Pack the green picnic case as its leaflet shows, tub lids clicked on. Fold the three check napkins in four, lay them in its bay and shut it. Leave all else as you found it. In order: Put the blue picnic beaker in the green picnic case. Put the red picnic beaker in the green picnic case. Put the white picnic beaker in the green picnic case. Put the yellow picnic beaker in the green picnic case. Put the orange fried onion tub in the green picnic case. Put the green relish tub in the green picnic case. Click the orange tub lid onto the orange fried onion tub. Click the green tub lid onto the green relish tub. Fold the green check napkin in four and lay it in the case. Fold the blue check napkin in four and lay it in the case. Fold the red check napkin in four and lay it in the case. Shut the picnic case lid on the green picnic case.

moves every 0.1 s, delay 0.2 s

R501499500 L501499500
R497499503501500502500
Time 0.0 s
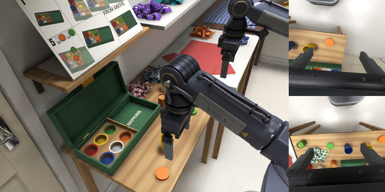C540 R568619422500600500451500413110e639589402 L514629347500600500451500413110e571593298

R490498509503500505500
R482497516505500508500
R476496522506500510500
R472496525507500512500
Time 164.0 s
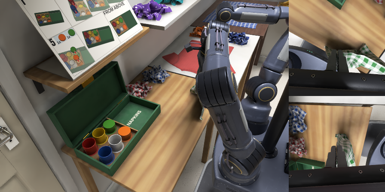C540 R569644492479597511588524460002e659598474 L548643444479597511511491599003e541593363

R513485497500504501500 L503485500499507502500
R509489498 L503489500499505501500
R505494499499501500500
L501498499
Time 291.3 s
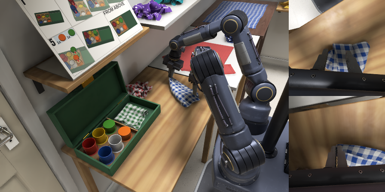C540 R523695523485598508582517446002e589599479 L557690474500600499410500456041e544603403

R501499498 L499503499502500497500
R502499497 L498506499503500495500
R502499495 L495509499504500492500
R503499495 L495511499505500489500
R503499494 L494512498506500488500
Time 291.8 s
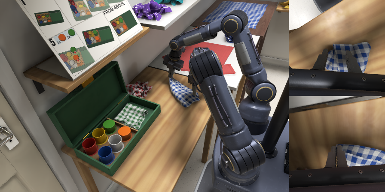C540 R524695522485598508582517446002e590599479 L557691474503600501410504456041e542603402

R504499494 L495511498506500488500
L496509499505500491500
R502499497 L497507499503500494500
L499503499502500497500
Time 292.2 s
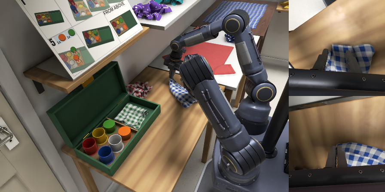C540 R525695520485598508582517446002e591598478 L555696474519598510412521457041e534606398

hold
hold
hold
L500500499
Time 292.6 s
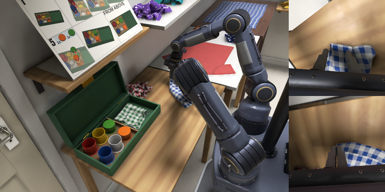C540 R525695520485598508582517446002e591598478 L554698474524596513414528458041e530607396

L501502499
L501504499
L501504499499500499500
L500504499
L500504499
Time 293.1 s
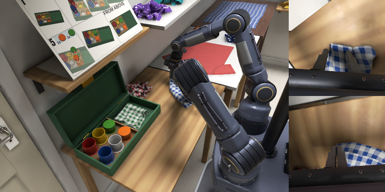C540 R525695520485598508582517446002e591598478 L554699474524596513414527458041e530607397

L500504499
L501503499
L501503499
L500499499
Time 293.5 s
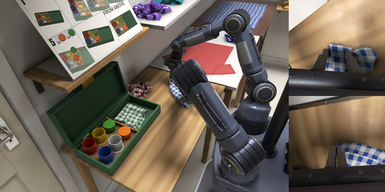C540 R525695520485598508582517446002e591598478 L554701474525596512414528458041e530608398

hold
hold
L501500499
hold
hold
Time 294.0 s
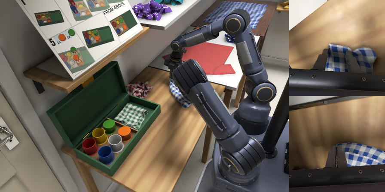C540 R525695520485598508582517446002e591598478 L554701474525596512414528458041e530609398

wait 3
L500500497
L499500494
L498501492
L497501491
L497501491
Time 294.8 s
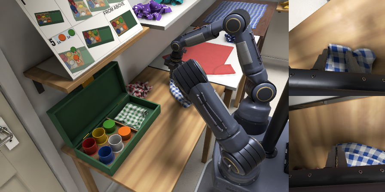C540 R525695520485598508582517446002e591598478 L553701472525596512414528458041e530608397

L497502491
L497502491
L497502490
L497502490
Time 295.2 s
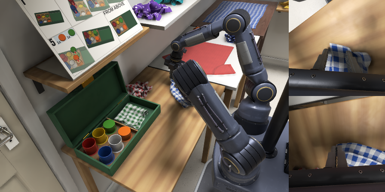C540 R525695520485598508582517446002e591598478 L552701469525596512414528458040e529607394

L497502490
L497502490
L497502490
L498502490
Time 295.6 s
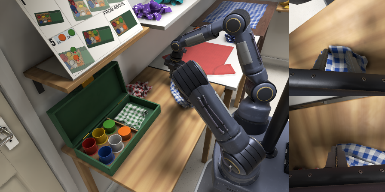C540 R525695520485598508582517446002e591598478 L551701466525596512414528458040e529606392

L498502490
L498502490
L497502490
L498503491
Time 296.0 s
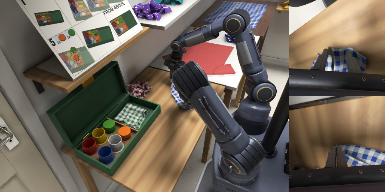C540 R525695520485599508582517446002e591598478 L550701462525596513414528458040e528605388

hold
hold
hold
L501496498
L501492497
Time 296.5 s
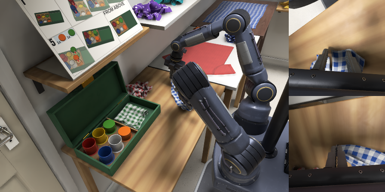C540 R525695519485599508582517446002e591598478 L549701461525596513414528458040e528604387

L501486499
L502483498499500502500
L503484498497500507500
L503487497495499512500
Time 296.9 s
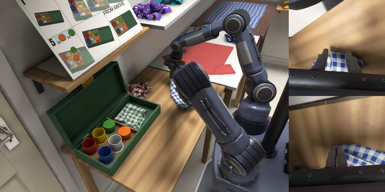C540 R525695520485598508582517446002e591598478 L549698460525596512414528458041e529603385

L503489497494499514500
L503490497494500513500
L503491497495500511500
L502494497496500508500
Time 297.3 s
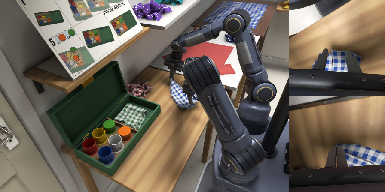C540 R525695520485598508582517446002e591598478 L551692459509599505411510456041e536599387

L501496498
hold
hold
L501500499500500500500
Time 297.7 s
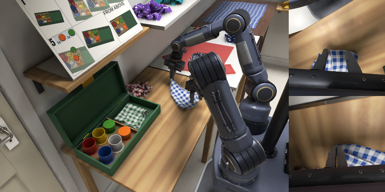C540 R525695520485598508582517446002e591598478 L551690459500600500411500455041e541598389

hold
L500504501500499501500
L500508502500497501500
L500513504499496501500
L500516506499495501500
L500518507500495501500
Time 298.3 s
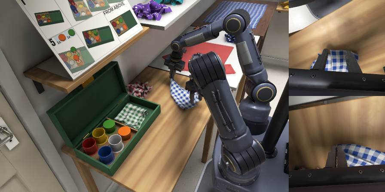C540 R525695520485598508582517446002e591598478 L551692459499600499411499454041e541598390

L500517506500495502500
L500514504500496502500
L500509503500497501500
L500505501
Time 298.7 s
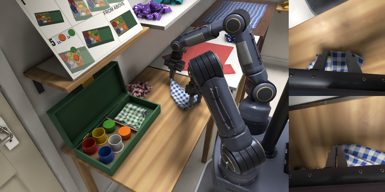C540 R525695520485598508582517446002e591598478 L551699462498600498415497448041e542601397

hold
hold
hold
L500500499
L500502499
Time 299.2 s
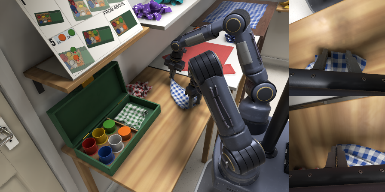C540 R525695520485598508582517446002e591598478 L551702463497600498416496445041e542602399

L500503499
L500503499
L500503499
L500504499
hold
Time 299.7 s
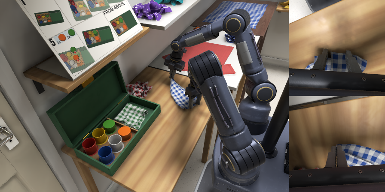C540 R525695520485598508582517446002e591598478 L550703463497600498416496445041e542602400

L500499499
hold
hold
L501500499
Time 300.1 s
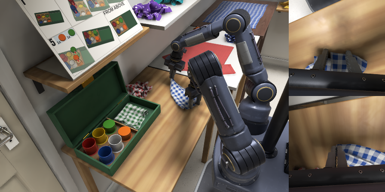C540 R525695520485598508582517446002e591598478 L550704463497600498416497445041e542602399

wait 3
L501501499
hold
L501502499
hold
hold
L501503499500500500495
hold
L500502499499500501490
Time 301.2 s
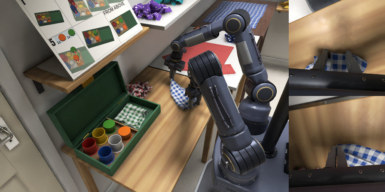C540 R525695520485598508582517446002e591598478 L550704463497600498416497445040e542602399

hold
L500502499499500501488
L498502498
L498502498499500501493
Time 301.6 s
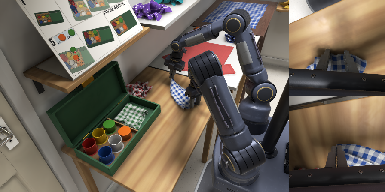C540 R525695520485598508582517446002e591598478 L551704463497600498416496445031e542602400

hold
L498503498499500502496
hold
L498502497499500501495
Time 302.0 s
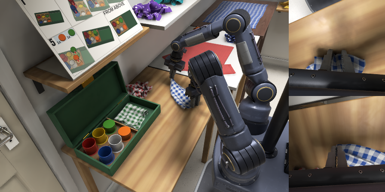C540 R525695520485598508582517446002e591598478 L551704463497600497416496446020e542602400

hold
L498502497499500501497
hold
L499503498499500501495
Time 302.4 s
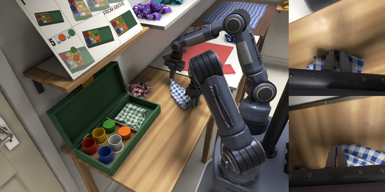C540 R525695520485598508582517446002e591598478 L551704463496600497416495446012e542602400

hold
L500502498
hold
hold
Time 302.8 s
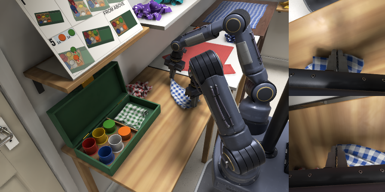C540 R525695520485598508582517446002e591598478 L550704463495600496416493446002e543602400

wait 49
L499496499501500500500
L498493499501500499500
L497488499501500498500
L497484500501500498500
L497481500502499498500
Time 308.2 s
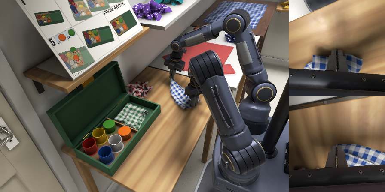C540 R525695520485598508582517446002e591598478 L549702463495600497416494446002e542602399

L497481500502500497500
L497485500
L498490500501500498500
L499495499
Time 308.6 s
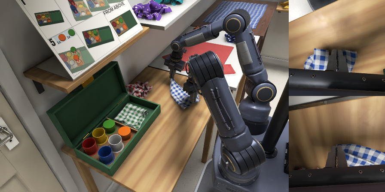C540 R525695520485598508582517446002e591598478 L548695463499600499416499445002e541600395

L500498499
L501499499
hold
R501498499 L500499499
R504495497500498499500 L499496497501503502500
